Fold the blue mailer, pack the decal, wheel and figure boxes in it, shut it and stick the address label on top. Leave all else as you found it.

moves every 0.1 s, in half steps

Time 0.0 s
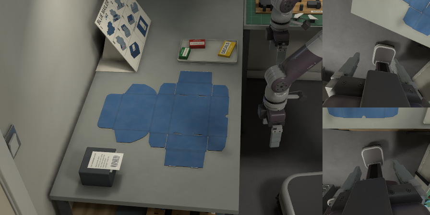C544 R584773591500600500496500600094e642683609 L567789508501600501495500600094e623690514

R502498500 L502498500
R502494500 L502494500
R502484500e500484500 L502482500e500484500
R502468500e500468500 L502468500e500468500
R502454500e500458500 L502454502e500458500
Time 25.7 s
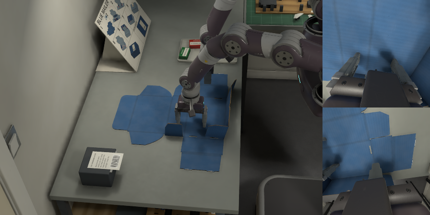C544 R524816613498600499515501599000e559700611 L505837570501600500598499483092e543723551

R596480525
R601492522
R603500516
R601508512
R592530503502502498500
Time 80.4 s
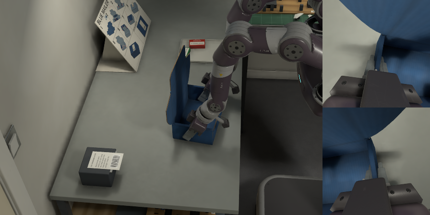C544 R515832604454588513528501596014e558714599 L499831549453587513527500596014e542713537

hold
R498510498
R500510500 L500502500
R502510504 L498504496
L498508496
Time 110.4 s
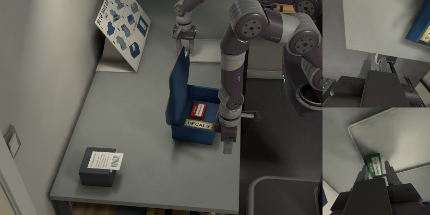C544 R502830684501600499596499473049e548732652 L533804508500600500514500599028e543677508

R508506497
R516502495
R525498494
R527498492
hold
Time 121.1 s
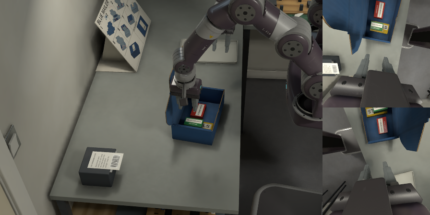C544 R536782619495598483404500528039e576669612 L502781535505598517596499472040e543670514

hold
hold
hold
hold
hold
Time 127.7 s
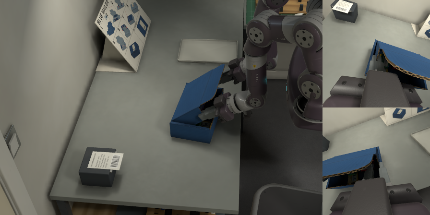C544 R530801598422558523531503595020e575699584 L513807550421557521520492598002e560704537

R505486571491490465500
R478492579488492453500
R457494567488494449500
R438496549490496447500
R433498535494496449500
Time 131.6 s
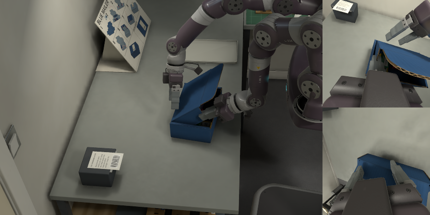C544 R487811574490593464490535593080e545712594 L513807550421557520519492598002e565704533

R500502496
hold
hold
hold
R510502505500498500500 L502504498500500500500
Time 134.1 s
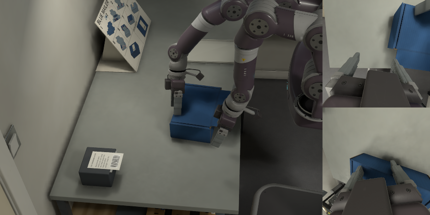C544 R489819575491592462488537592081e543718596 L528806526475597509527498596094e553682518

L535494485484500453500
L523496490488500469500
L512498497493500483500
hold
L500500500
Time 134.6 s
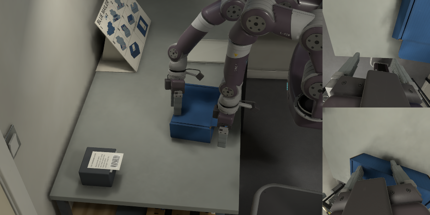C544 R489819575491592462488537592081e543718596 L532806524495600502527500596094e551680518

hold
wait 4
L498498502
hold
L500500502
hold
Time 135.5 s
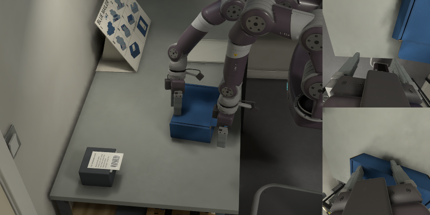C544 R489819575491592462488537592081e543718596 L532806524495600502527500596094e551680518

hold
L511500539500500498500
L522500578500498496500
L527500596500500496500
L529500596500500496500
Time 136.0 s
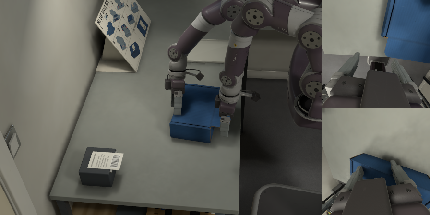C544 R489819575491592462488537592082e543718596 L536806539497600501526500596094e553681527

L529500596498500496500
L527504594
L525522588500500496500
L522542578
L514564549
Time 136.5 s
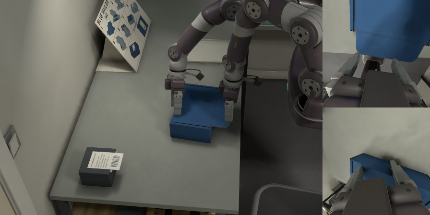C544 R489819575491592462488537592082e543718596 L542812561499600499526501597094e558687543

L507576519502500498500
L500578502
L498572500
L500564500
L500550500
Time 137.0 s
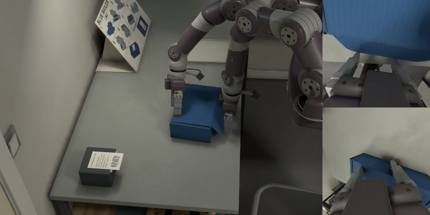C544 R489819575491592462488537592081e543718596 L542830562500600499526501597094e554703549

R498508500 L494528502
R498504500506500500500 L486502503
R498498498 L477476506
R504490496 L471456508
R508484497 L465440509
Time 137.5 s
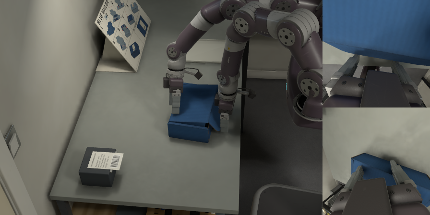C544 R487817575490592463488536593081e544717595 L538827563501600500526500597094e552703549

R510482497 L465436509
R508484497 L463440509
R506484496 L463448509
L461468511
R506494498 L465488509
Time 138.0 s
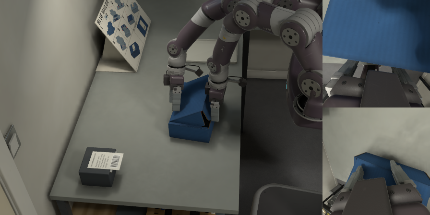C544 R488813575490593464488535593080e544713595 L529816565501600500526500597094e551694545

L473510508
R504498498 L484524505
L494520502
L498510500
hold
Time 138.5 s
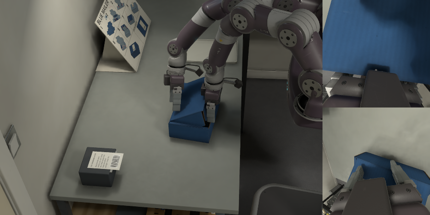C544 R488813575490593464487535593081e544713595 L526818566500600500526500596094e549697546

hold
R504470500 L496510498
R512442505 L494510498
R545436515498510496500
R577454522499518492500
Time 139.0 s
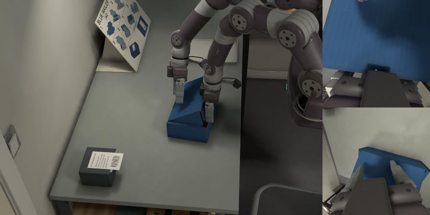C544 R494804577489593464492536593080e547703596 L525818567500600500527500596094e548698545

R563482517498514494500 L502510496
R530510506500506496500
R510522499
R506522496 L502508496
R508522497 L504504494
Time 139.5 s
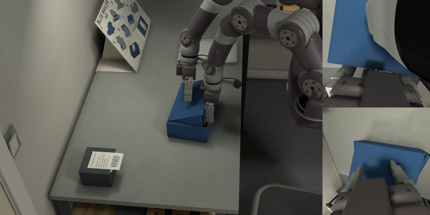C544 R500806579490593464497535593080e549698597 L525818566500600500527500596094e548698545

R506518496 L508498495
R506516496 L519488493
R508516497 L529478492
R508516497 L537468491
R508516497 L539466489
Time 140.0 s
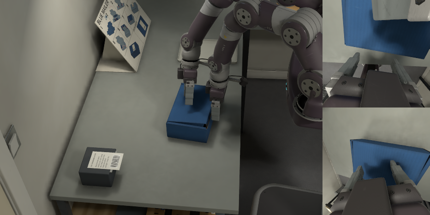C544 R501810578490593464497535593080e548700597 L531813565500600500526500597094e552693544

R506516498 L525476492
R504516498 L510490495
R502516498
R502512498
hold
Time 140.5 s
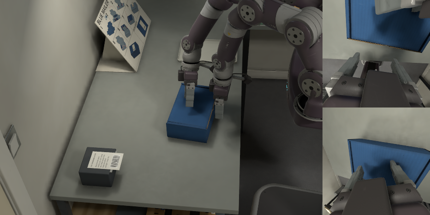C544 R502812578490593465497535594080e548702597 L533811564500600500526500597094e554690543

hold
R502492498 L477490484503516510492
R508478503498500500494 L454480468508532521487
R529476520502504498500 L441480457510534521500
R553482538506508496500 L439488453511530517500
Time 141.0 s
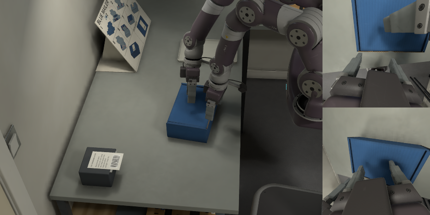C544 R505809581490594466499534594074e549699597 L524808557489599507544498590081e553687538

R566490549510508495494 L437492453509530519494
R568494553511508493500e509482511 L433494453506532527500e502514442
R572494556513508493493e516464523 L432496451501534534493e519526439
R580492560519510491500 L430496445493534540500
R582490562525510492494 L424494442485532545494
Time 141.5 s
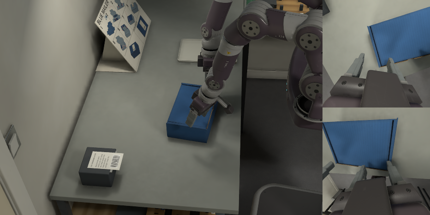C544 R524807596493598479509522597054e555689603 L506807545467593514568513572062e551689525

R583494565527512490500 L420498438476530548500
R583494566527512490493 L420496442474528548494
R585494567525510490500 L422494442475528544500
R585494565521510492494 L422494442475528542493
R585494563510512495500 L422494442475528540500
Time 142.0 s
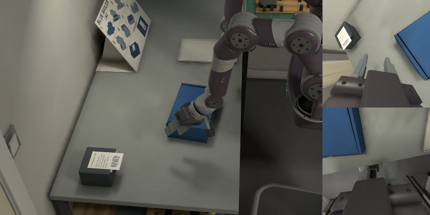C544 R545805613500600499519501598042e560681608 L485807530436577509571554546049e542694520

R584492563504512496493 L422494442475528540494
R585492567502512498500 L422494444473526540500
R578494560502510500500 L424494444473524540493
R547496536500506500500 L424494444471524540500
R515496513 L424494442471522538494
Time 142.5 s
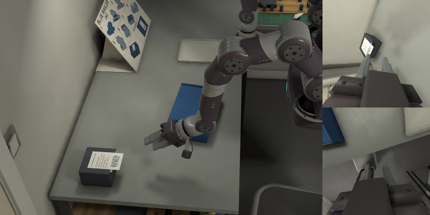C544 R562805626500600500527500596035e568678622 L465806516416553511554583514030e535707509

L424496442471518538500
L432496449473516534500
L458494467482510523500
L485494485491504511500
L498496498
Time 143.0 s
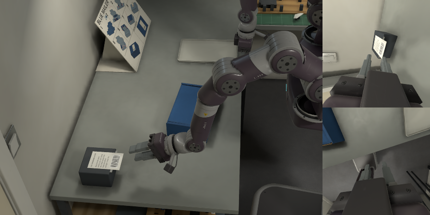C544 R562804626500600500527500596035e569678622 L453806508408538512537593495030e531718501

hold
hold
hold
hold
hold
L504496498
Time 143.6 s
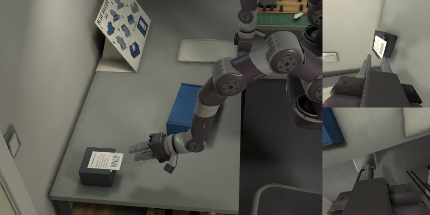C544 R562804626500600500527500596035e569678622 L453806508408538512537593495030e531719501

hold
hold
L500502502500500504500
L487518507503500518500
L477536510506500533500
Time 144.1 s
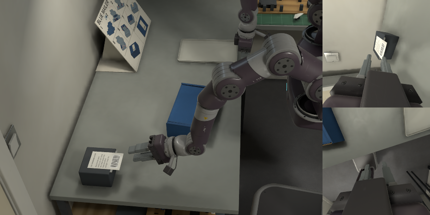C544 R562804626500600500527500596035e569678622 L451808508405530512529596496030e530723501

L469546514507500541500
L465546513505500540500
L457536513504500532500
L451524512502500522500
L461512509
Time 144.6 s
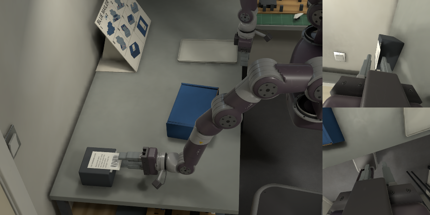C544 R562804626500600500527500596035e569678622 L439818512401502513502600499030e530754503

L478504504502500504470
L492498501500500500500
hold
hold
hold
hold
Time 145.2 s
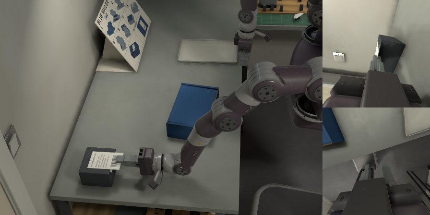C544 R562804626500600500527500596035e569678622 L437818512401502513502600500000e530758503

hold
hold
L508492499
L516484497
L528472496
L534458497
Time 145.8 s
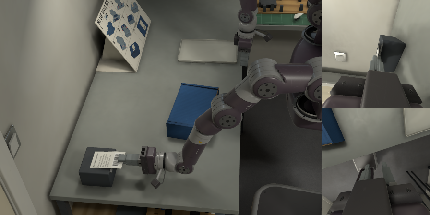C544 R562804626500600500527500596035e569678622 L440816512401502513502600500000e530753503

L542446495
L553438492
L561436491
L566442497
L566458529500504500500
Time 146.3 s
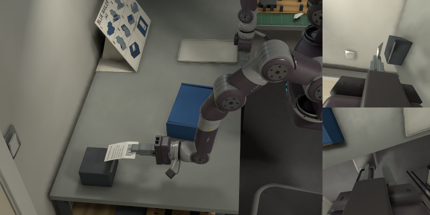C544 R562804626500600500527500596035e569678622 L454801510401503513502600499000e532733502

L563476567500506498500
L562486587500508498500
L561488591500508498500
L561490589500508498500
L561490589500508496500
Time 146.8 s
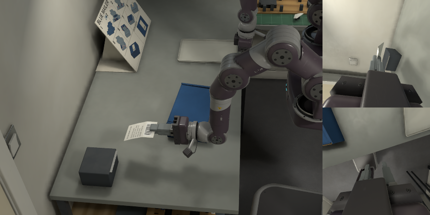C544 R562804626500600500527500596035e569678622 L470797530402505519505600499000e537725516

L561488589498508496500
L561488589498510496500
L561490589500510496500
L561488589500508498500
L561488589500508498500
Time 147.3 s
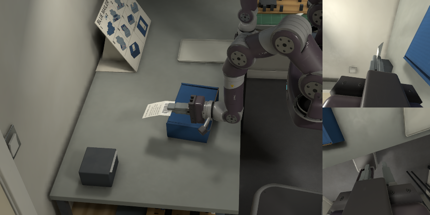C544 R562804626500600500527500596035e569678622 L485794553404509526509600497000e547720534

L562490587498508496500
L562488587498508496500
L562488587500508496500
L562488587500510496500
L560488585500510496500
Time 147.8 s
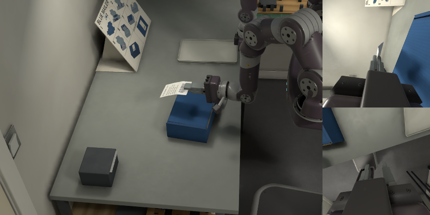C544 R562804626500600500527500596035e569678622 L501792576406513532512599495000e562716550

L560488585498508496500
L560488585498508496500
L562488585500508496500
L558490579500508496500
L536492549500506496500
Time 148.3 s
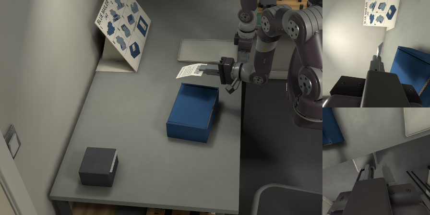C544 R562804626500600500527500596035e569678622 L516789599409516538515599493000e576713560

L515496517
hold
hold
hold
hold
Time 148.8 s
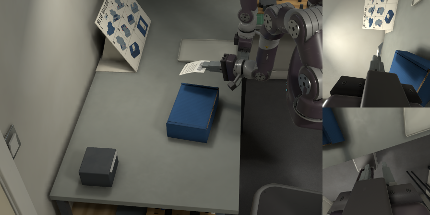C544 R562804626500600500527500596035e569678622 L518789601410517540516598493000e577712561

L500498498
L498498496
hold
hold
hold
B500500501
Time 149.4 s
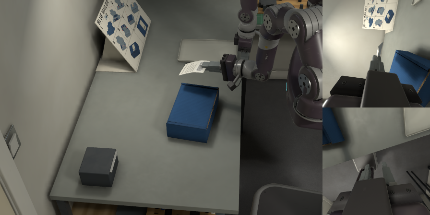C544 R562804626500600500527500596035e569678622 L518789601410517540516598493000e577712560

B496502511
B490506528
B485508543
B484509547
L504496494 B487508539
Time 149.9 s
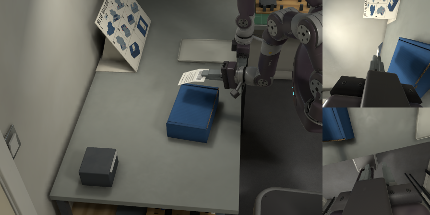C544 R558804615500600500517500599035e565678612 L517789585406517530517599495000e579712551

B493504521
hold
hold
hold
hold
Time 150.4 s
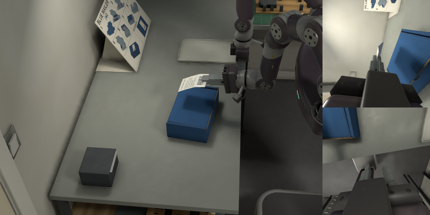C544 R556805612500600500513500599035e564678608 L516789581405517526517598495000e581712548

hold
hold
hold
hold
hold
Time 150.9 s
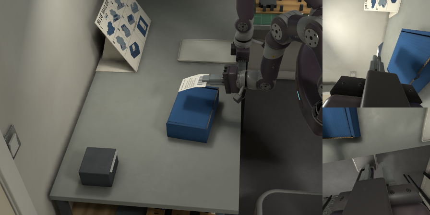C544 R556804611500600500513500599035e564678608 L517789580405517526517598496000e581712548

hold
R460496501500502500500 L506536498
R417496506500504500500 L508572503
R395496508500506500500 L506578500
R395496508 L502560500
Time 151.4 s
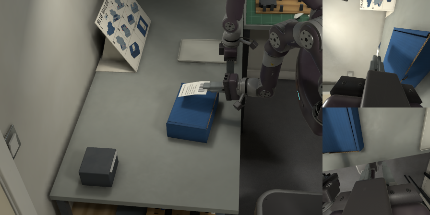C544 R542804613501600500516500599035e561680606 L517800580405517526516599496000e580723551

R397494508500504502500 L502546498
R397494506500506502500 L504536496
R400494502500506502500 L506528496
R400496496500506502500 L508526497
R406502473500506502500 L508522497
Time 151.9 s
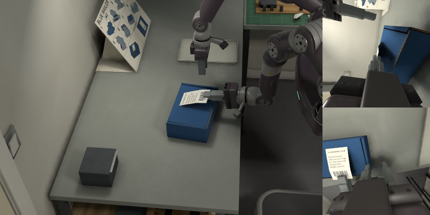C544 R515803614501600500521500598035e553689604 L518810580405517526516599496000e580733551

R420508448502506502500 L508518497
R442512423502506502500 L508514497
R463514407500506502500 L508510495
R474516398500506502500 L506504496
R481520402500504502500
